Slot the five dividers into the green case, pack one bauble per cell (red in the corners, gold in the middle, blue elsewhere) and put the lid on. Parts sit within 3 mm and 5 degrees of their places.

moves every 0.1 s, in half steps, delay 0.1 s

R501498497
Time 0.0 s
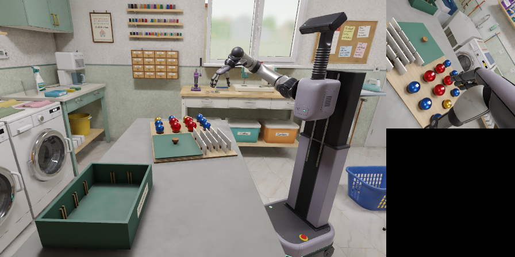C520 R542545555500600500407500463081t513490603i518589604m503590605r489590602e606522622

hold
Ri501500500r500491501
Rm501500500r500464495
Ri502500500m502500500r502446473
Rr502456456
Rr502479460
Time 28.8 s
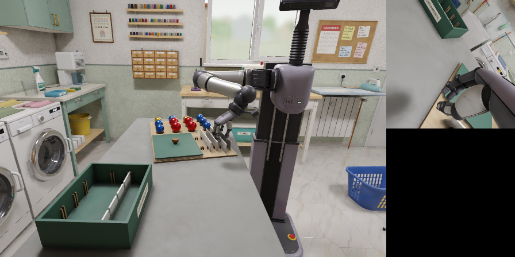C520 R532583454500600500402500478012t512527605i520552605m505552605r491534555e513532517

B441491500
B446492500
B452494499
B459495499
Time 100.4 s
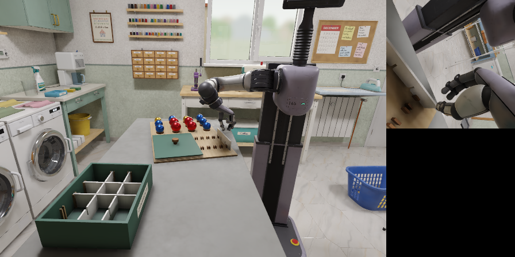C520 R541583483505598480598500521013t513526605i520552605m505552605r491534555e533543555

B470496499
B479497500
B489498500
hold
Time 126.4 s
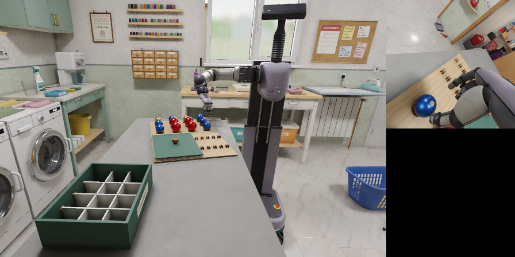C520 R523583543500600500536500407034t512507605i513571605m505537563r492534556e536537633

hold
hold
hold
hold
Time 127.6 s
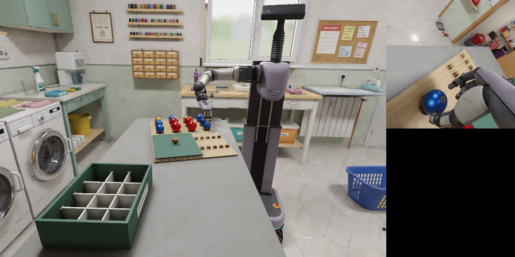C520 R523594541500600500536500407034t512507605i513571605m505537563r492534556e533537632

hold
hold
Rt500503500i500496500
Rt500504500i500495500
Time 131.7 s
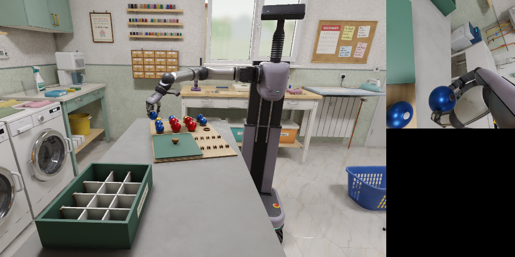C520 R448579519487598514434501425028t512511604i512566605m505537558r492535551e515531590

hold
hold
hold
R503498501501500502500
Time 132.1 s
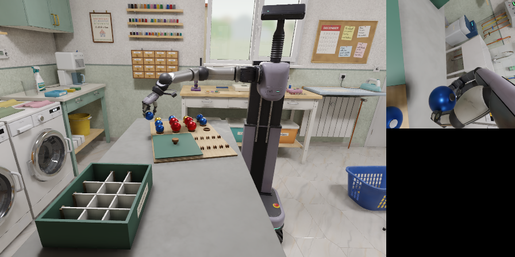C520 R445579519486598514430500428028t512511604i512566605m505537558r492535551e515531587

hold
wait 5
R503496501
hold
hold
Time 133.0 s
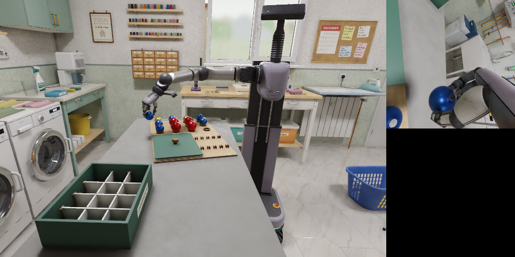C520 R445579519485598515430500428028t512511604i512566605m505537558r492535551e515531587

hold
hold
Rt499504500i501495500 B504501500
B512502500
B521503500
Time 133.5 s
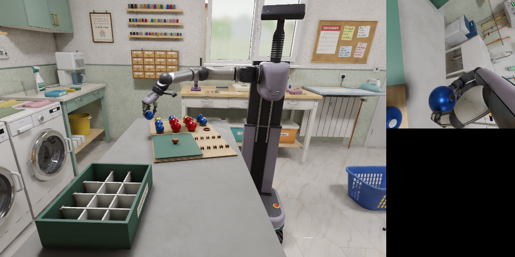C520 R445578518485598514430500428028t512511604i512566605m505537558r492535551e515531586

B529503500
B537504500
B544506500
B550507501
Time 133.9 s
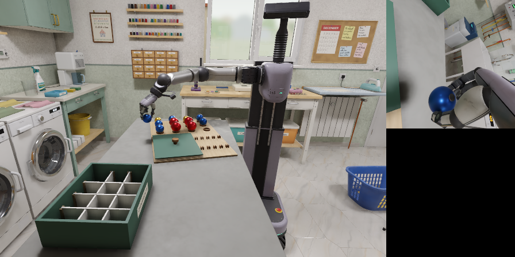C520 R444578504485598514430500428028t511511604i513565606m505537558r492535551e515531574

B556508501
B560508500
B564508500
B566509501
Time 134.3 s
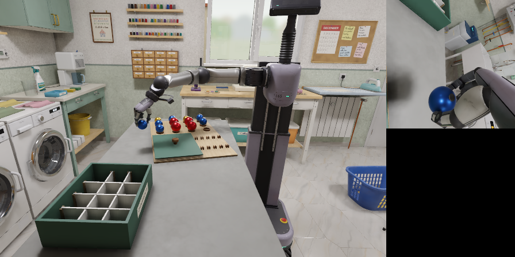C520 R444578478485598515430500428028t511511604i513565606m505537558r492535551e514531550

Rt501505500i500496499 B568509501
B568509500
B568509500
B566509501
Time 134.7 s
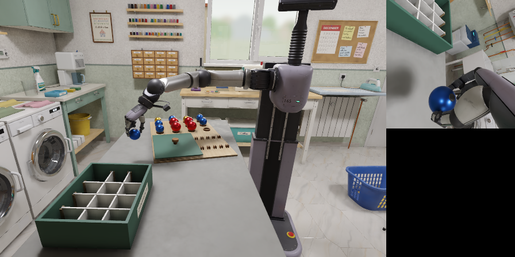C520 R443578447485598515430500428028t512511605i512566605m505537558r492535551e513531519

B563508501
B559508500
B554507500
B548507500
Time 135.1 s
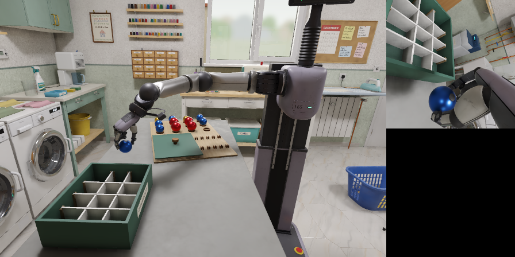C520 R443579419485598515431500428028t512511605i512566605m505537558r492535551e513531491

B542506500
B535505500
B527503501
B518502501
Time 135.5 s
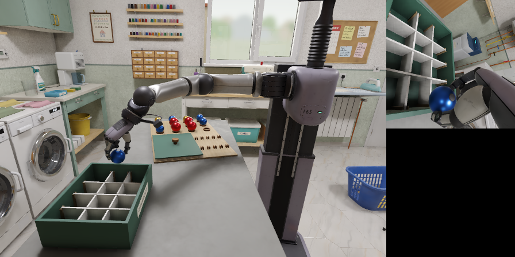C520 R442579401485598515431500428028t512511605i512566605m505537558r492535551e512531471

B510501500
R502496506
hold
hold
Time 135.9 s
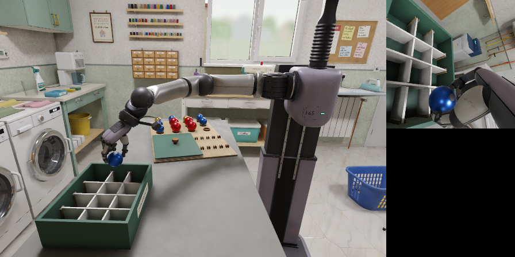C520 R442578398485598515431500428028t512511605i512566605m505537558r492535551e512531466

hold
hold
R502514499
R500532500
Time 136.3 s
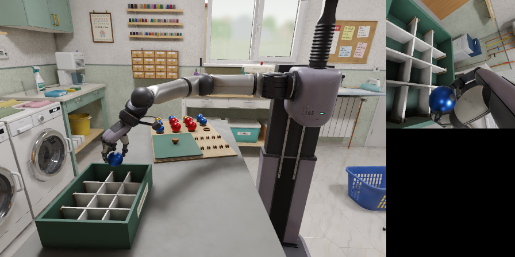C520 R442579398485598515431500428028t512511605i512566605m505537558r492535551e512531466

R500556500
R502570499
R502570499
R503560501
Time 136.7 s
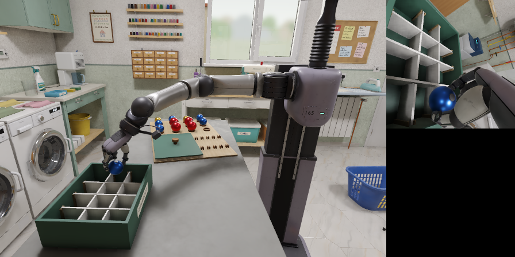C520 R442588397485598515431500428028t512511605i512566605m505537558r492535551e512532465

R503544501t502504500
R503532501t501503500i500497500
R504520500t500501500i500499500
Rt499499500i500501500
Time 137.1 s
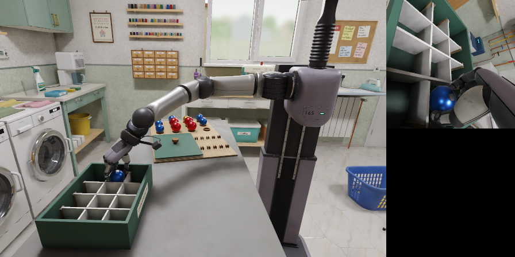C520 R442595398485598515431500428028t513511605i512566605m505537558r492535551e512533463

Rt499498500i500502500
R502498499t499498500i500503500
hold
Rt500498500
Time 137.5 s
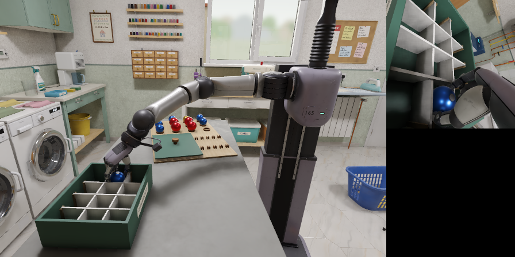C520 R442596398485598515431500428030t512509605i512567605m505537558r492535551e512534463

Rt500498500
Ri500503500
Rt500497500
Ri500504500
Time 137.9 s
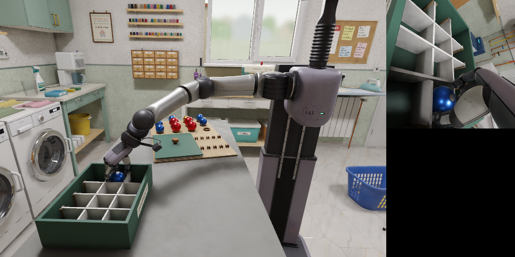C520 R442596397485598515431500428030t512509605i513567605m505537558r492535551e512534462

Ri499504500
hold
Rt499497500i499505500
hold
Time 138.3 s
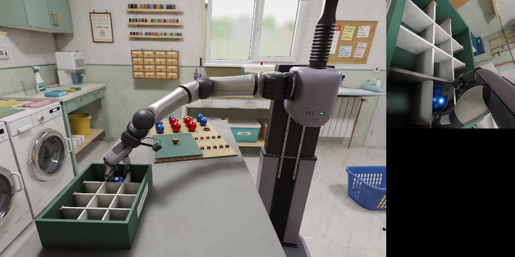C520 R442596397485598515431500428031t512509605i513567605m505537558r492535551e512534462

Rt499496499
R503490501
R501480502i499505499
R501468502i499505499
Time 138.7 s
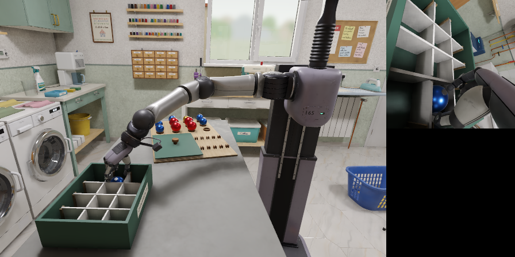C520 R442596397485598515431500428032t512508604i513568605m505537558r492535551e512534463

R503460501t500497500
R504444500t500501501m500500501
R510424503t501500501i500501501m500500502r500499502
R536422516499498498500t501498501i501503501m500500503r500499503
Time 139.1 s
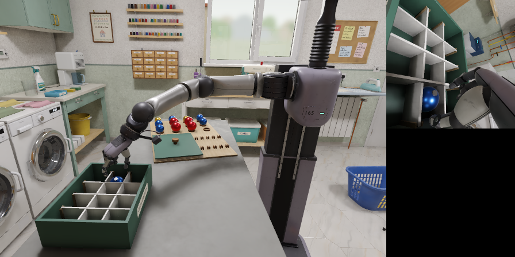C520 R442589398485598515431500428037t511506604i512573604m505537558r492535551e512532464

R573436534496496495500t501497500m500500503r500499503
R603462553493496492500m500500503r500500502
R620484564492496490500r500500502e523500628
R630500566491496488500
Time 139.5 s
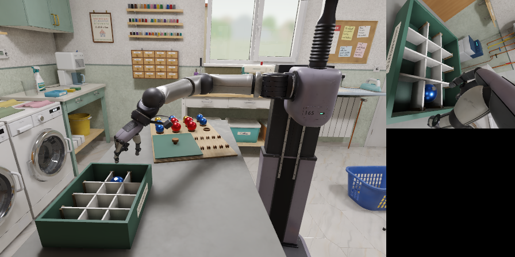C520 R453579403487598512432500427041t512503605i513575605m505536562r492534554e513532476

R634506567491494488500
R634510567491494488500
R636510566491494486500
R634512565491494486500
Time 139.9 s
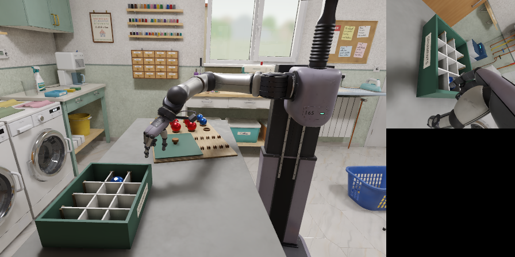C520 R474580414492599506434500425041t513503605i513575605m505537562r492534556e519532496

R631512564491494488500
R612510554494494489500
R591508543495496491500
R561506526
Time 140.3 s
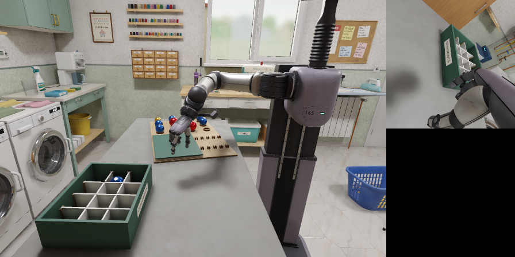C520 R493582423497600502436499423041t513503605i513575605m505537562r492534556e529532512

R535504513498498494500
hold
hold
hold
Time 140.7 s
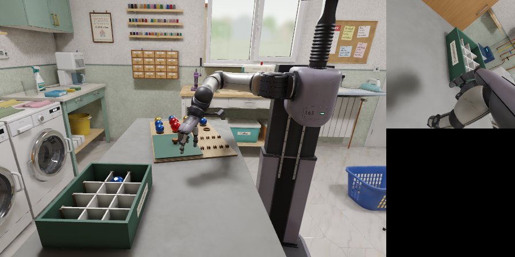C520 R499583426500600500437500422041t513503605i513575605m505537562r492534556e534532516

hold
hold
hold
R501500497
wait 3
B497500500
B490499500
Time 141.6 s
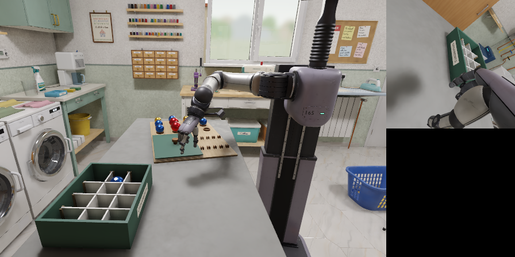C520 R499583426500600500437500422041t513503605i513575605m505537562r492534556e534532516

B481497500
B471496500
R500498506 B463495500
B456493500
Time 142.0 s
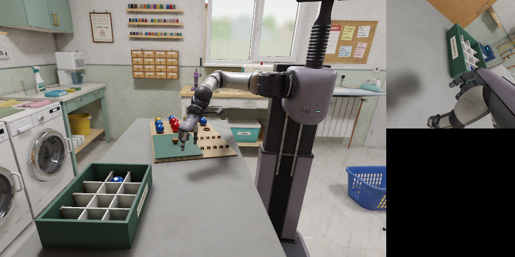C520 R499583435500600500437501422041t513503605i513575605m505537562r492534556e534532524

B449492500
B443492500
B439492500
B436491500
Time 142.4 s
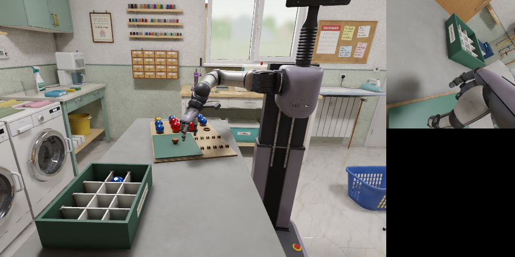C520 R499583459500600500437500422041t513503605i513575605m505537562r492534556e534532546

B434491500
B433491500
B433490500
B435490500
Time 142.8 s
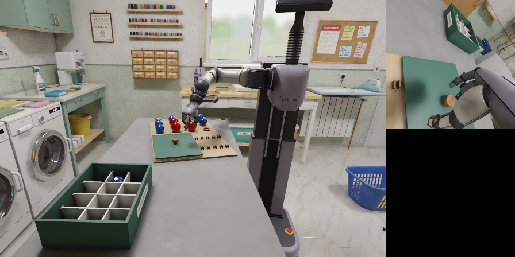C520 R500583489500600500437500422041t513503605i513575605m505537562r492534556e535532576

B438491500
B442492500
B447493500
B453494500
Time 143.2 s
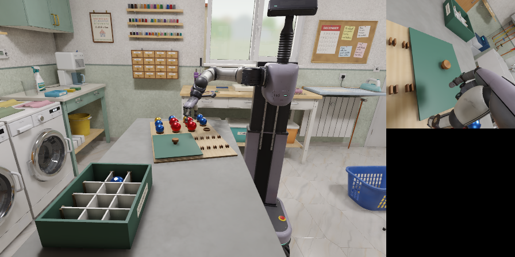C520 R500583517500600500437500422041t513503605i513575605m505537562r492534556e535532604

B461494500
B469495500
B477497500
B486498500
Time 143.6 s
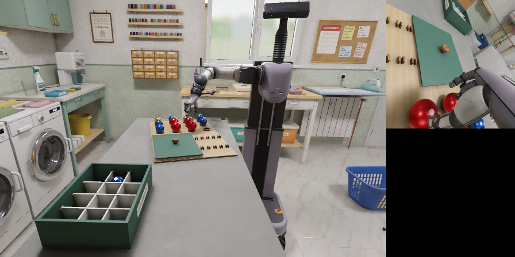C520 R500583533500600500437500422041t513503605i513575605m505537562r492534556e535532622

hold
hold
R500504496 B500500500
R503518501
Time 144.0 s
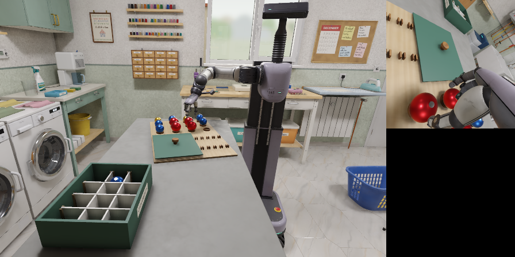C520 R500583535500600500437500422041t513503605i513575605m505537562r492534556e535532625

R503534507
R503554503
R502566499
R501564497
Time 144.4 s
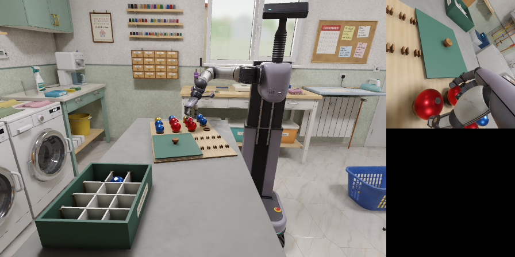C520 R500589536500600500437500422041t513503605i513575605m505537562r492534556e535533626

R502554499
R503534501
hold
hold
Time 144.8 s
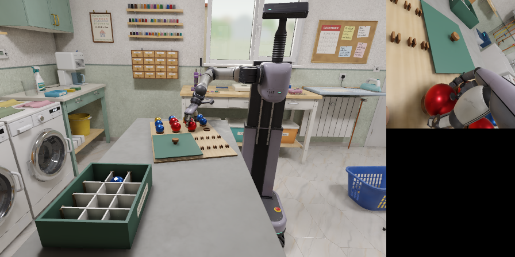C520 R500597536500600500437500422041t513503605i513575605m505537562r492534556e534534624

Rt500503500i500496500
Rt500504500i500495500
Rt500504500
Rt500504500i500495500
Rt500499500i500495500
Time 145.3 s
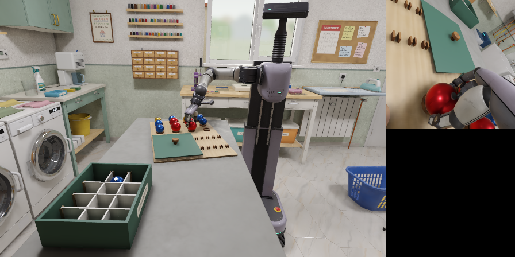C520 R500597536500600500437500422036t513506605i513571605m505537562r492534556e534535624

Rt500499500i500499500
Rt500504500i500496500m500500499r500500499
Rm500500498r500500497
Rm500500497
Ri500495500
Rm500500498r500501498
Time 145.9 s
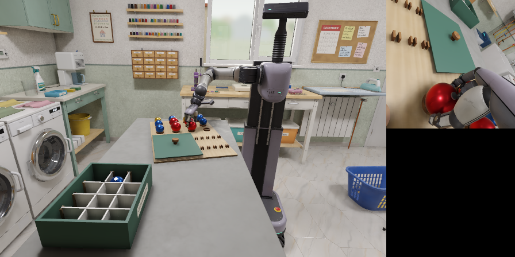C520 R500598536500600500437500422035t512506605i512570605m505537559r492534553e534535624

hold
Rm500500499
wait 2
R501484497
R501468497
R501444497
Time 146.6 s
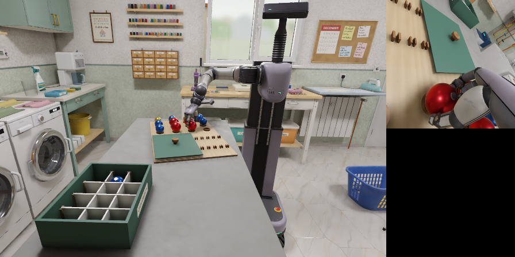C520 R500597536500600500437500422035t512506605i512569605m505537558r492535551e534534624

R501426497
R489410489502500499500
R473404478503502497500
R444426459507506491500
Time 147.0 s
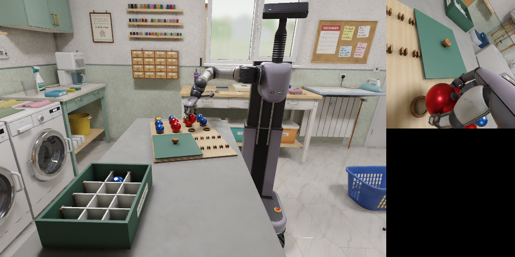C520 R499585535500600500437501422035t512506605i512569605m505537558r492535551e535532625

R418456441510508488500
R402480428513510484500
R394492423513510484500
R393496421513512484500
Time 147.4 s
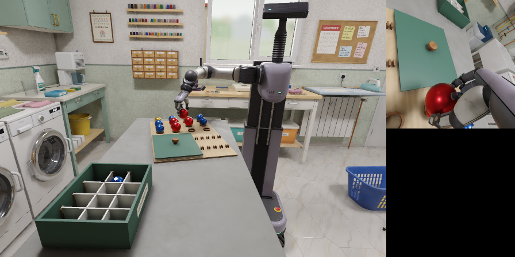C520 R486577527508600506434510425035t512506605i512569606m505537558r492535551e526531614

R394498423514512486500
R397498426514512486500
R403498430512510487500
R420498442511508489500
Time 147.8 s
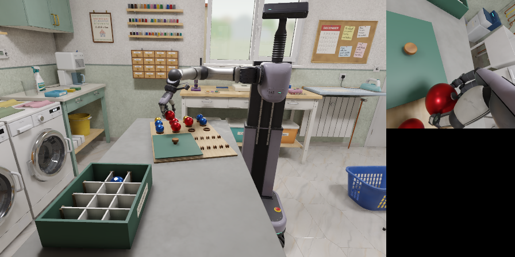C520 R469577515518598513431522431035t512506605i512569605m505537558r492535551e516531593

R441500458508506493500
R466498477
R483498489
hold
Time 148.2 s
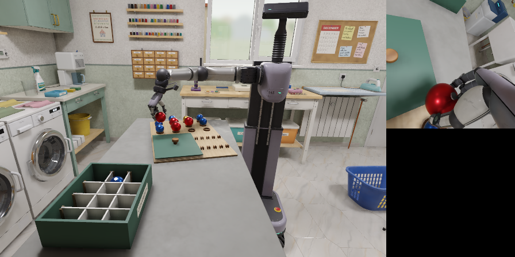C520 R460577508523596517430528434035t512506605i512569606m505537558r492535551e513530575

hold
hold
hold
B502500500
B508501500
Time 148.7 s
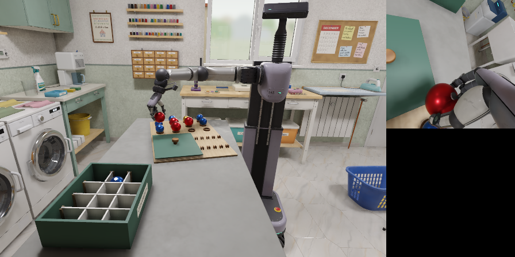C520 R459577508523596517430528434035t512506605i512569605m505537558r492535551e513530573

B517503500
B527504500
B535505500
B543506500
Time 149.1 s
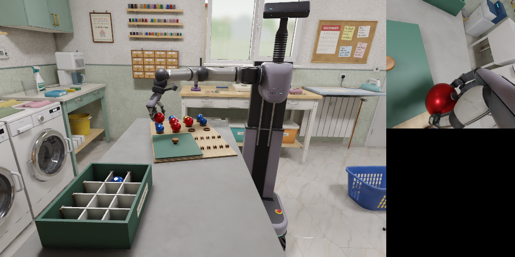C520 R459577502523596516430528434035t512506605i512569606m505537558r492535551e513530566

B549507500
B555508500
B560509500
B564509500
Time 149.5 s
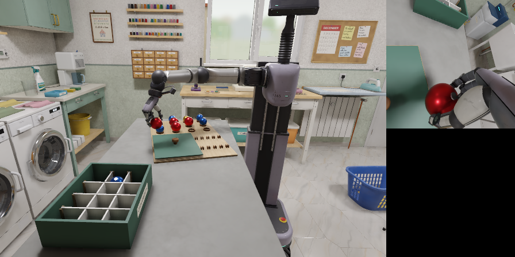C520 R459577480523596516430528434035t512506605i512569605m505537558r492535551e513530545

B566509500
B567510499
B567510499
Rt499504500i501496500 B566509500
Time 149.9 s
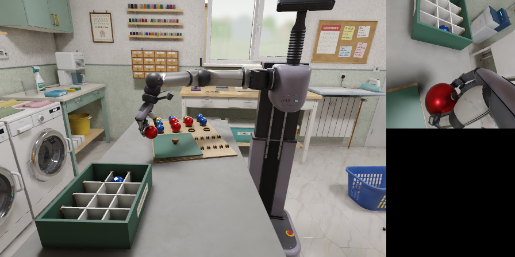C520 R458577450523596517430528434035t512506605i512569605m505537558r492535551e513530516

B563509500
B559509500
B555508500
B549507500
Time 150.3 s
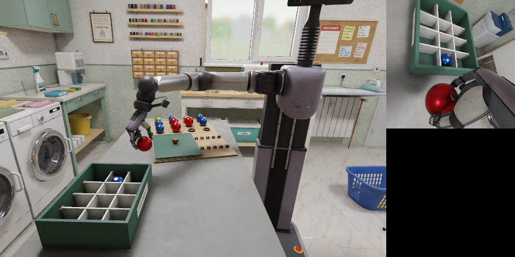C520 R458578422523596517430528434035t512506604i513569606m505537558r492535551e513530487

B542506500
B534505500
B526504500
B517502500
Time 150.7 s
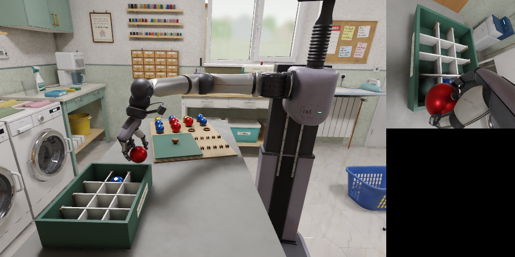C520 R458578402523596517430528434035t511506604i513569606m505537558r492535551e512530468

B508501500
hold
Rt501504500
hold
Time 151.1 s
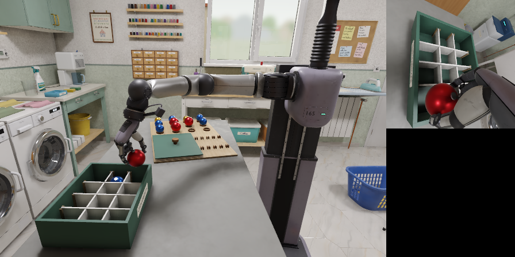C520 R458577398523596517430528434035t511506604i513569606m505537558r492535551e512530464

hold
hold
hold
hold
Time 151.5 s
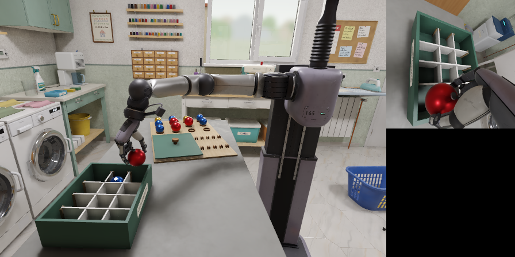C520 R458577398523596517430528434035t512506604i513569606m505537558r492535551e512530464

R501514502
R499534503
R499558503
R501572502
